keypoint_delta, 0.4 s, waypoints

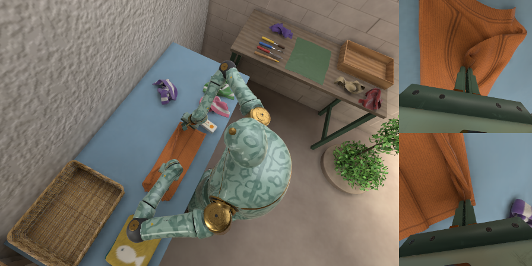R 31 1127 592, -41 89 18, -81 -45 39, 3. L -53 1124 259, -19 98 9, -89 -21 41, 4. Base. Camera 1148, 11 90 43, 99 -12 0

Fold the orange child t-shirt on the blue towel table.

R499497500519509492494497505 L502499498492498504513502494 B500500500
